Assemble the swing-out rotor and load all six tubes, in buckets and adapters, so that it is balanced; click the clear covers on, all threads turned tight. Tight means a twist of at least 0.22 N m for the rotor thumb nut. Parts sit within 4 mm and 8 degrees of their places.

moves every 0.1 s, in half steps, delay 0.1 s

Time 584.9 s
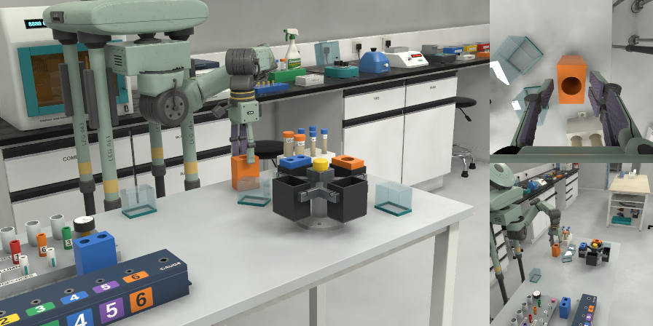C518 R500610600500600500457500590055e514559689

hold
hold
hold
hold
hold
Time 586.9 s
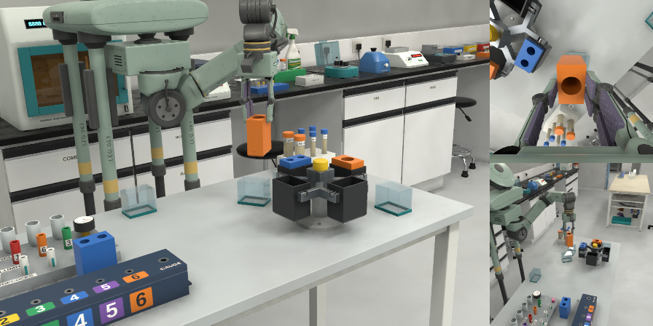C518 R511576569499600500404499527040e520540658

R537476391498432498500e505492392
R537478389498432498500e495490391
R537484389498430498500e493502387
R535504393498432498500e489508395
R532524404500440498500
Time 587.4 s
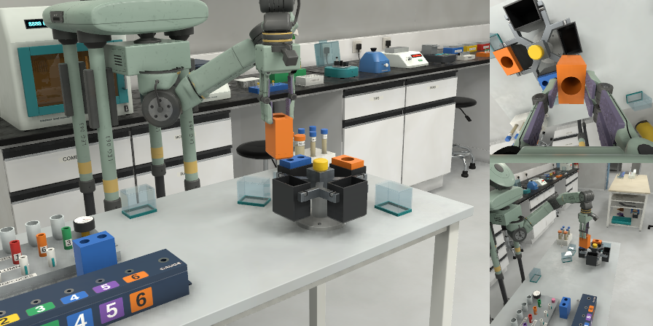C518 R521571539499600500407499464040e521538628

R521536438498462498500
R510542471498484498500
R507528493
hold
hold
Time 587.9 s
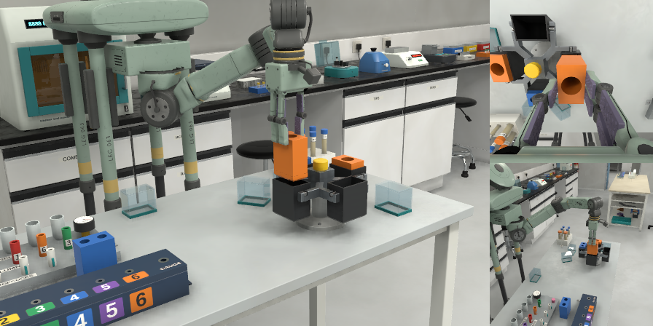C518 R525579528500600500418500443040e520541615

R500500500
hold
hold
hold
hold
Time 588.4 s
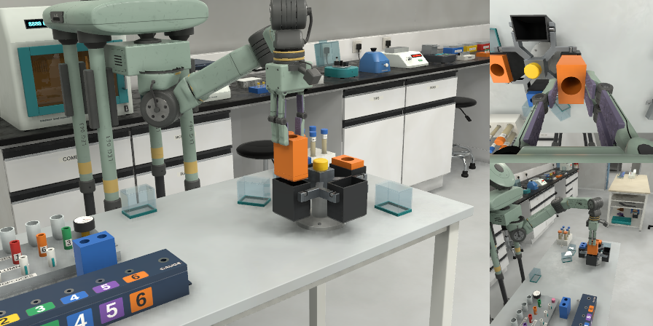C518 R525579528500600500418500443040e520541615

R500508500500498500500
R500518500
R500526500500498500500
R500532500
R500546500
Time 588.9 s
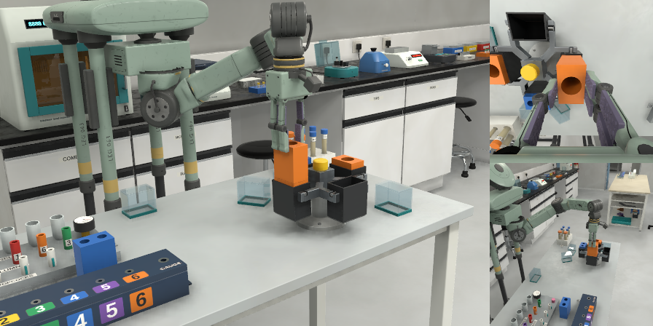C518 R525583528500600500419500442040e521542615

R500560500
R500562500
R498554500
R500536500
R500520500
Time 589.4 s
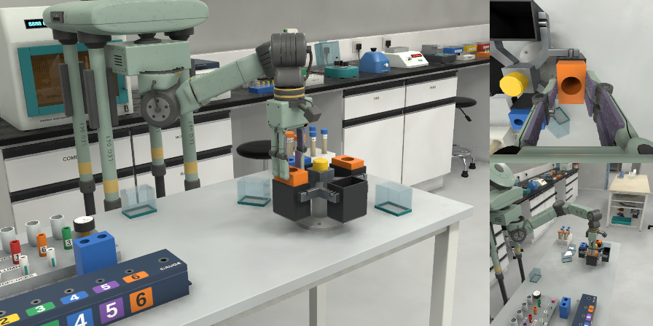C518 R525598528500600500419500442040e524548617

R500510500
hold
hold
R500502500500500500512
hold
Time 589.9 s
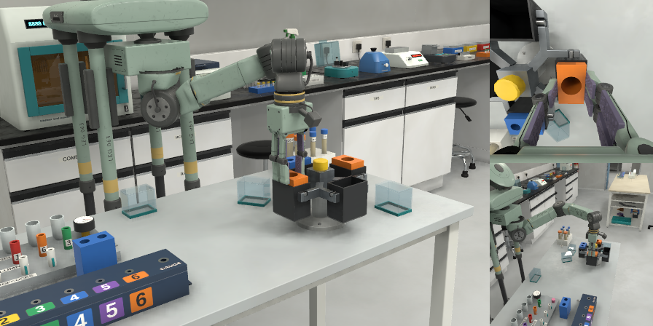C518 R525600528500600500419500442040e525550617

hold
hold
hold
hold
R498486500
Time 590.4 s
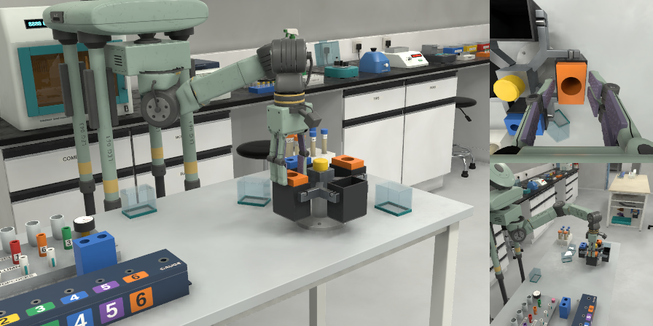C518 R525600528500600500419500442052e525550617

R498460500
R483438493500510500500
R456426476500526500500
R427442462500538500500
R408482452502544500500
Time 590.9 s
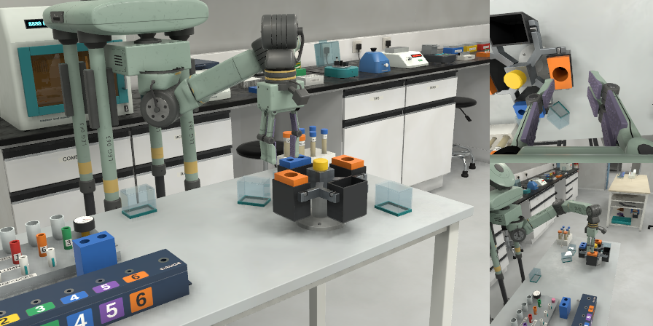C518 R518586524500600500412500453052e521545614

R394510443502550500503
R391522441500550500500
R392522443498550500500
R394522447498550500500
R394524445500548500500
